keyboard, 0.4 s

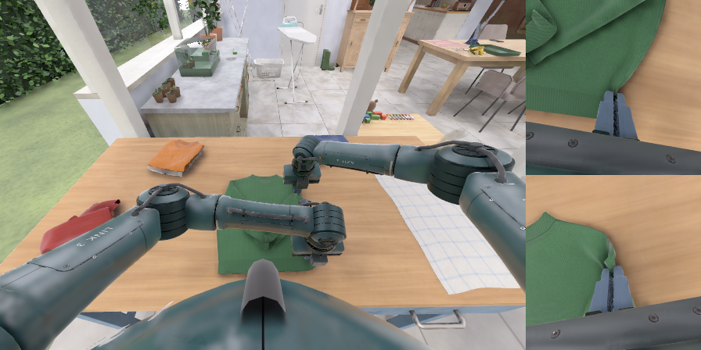R 123 522 455, 2 98 19, 100 -3 1, 4. L 126 523 222, 4 99 14, 100 -4 0, 3. Base. Head 0 45. Camera 1365, 0 70 71, 100 0 0

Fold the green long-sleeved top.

R> a13 r17 s1 i1 l6 x1 L> a12 r18 l6 x2
